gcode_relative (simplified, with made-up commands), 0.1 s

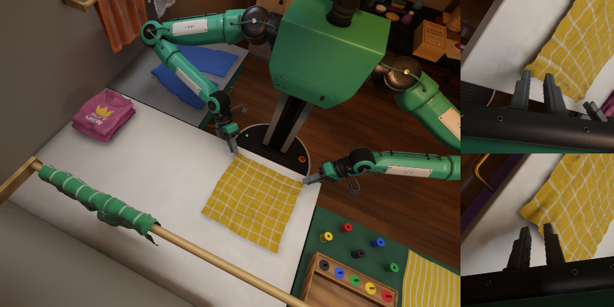R 385 -160 822, 35 56 -75, 39 64 66, 18. L 379 161 823, 34 -56 -76, 42 -63 65, 18. Base. Camera 871 -35 1664, -48 -14 -87, -42 90 9

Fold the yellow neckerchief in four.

T1 G91 G1 X-0.7 Y-2.0 Z7.1 A-1.9 B1.2 C0.0 S17.8
T2 G91 G1 X-0.4 Y1.4 Z7.0 A2.0 B1.1 C0.0 S17.8
